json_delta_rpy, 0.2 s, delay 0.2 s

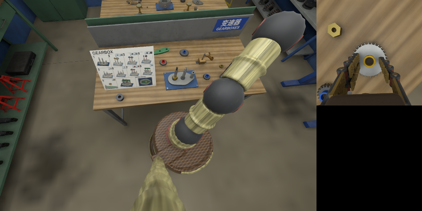R 255 -617 39, 6 -14 -99, -94 -35 0, 50. Camera 23 157 842, 32 -17 -93, -47 -88 0

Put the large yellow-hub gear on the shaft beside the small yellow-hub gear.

{"arm": {"grip": 0.07}}
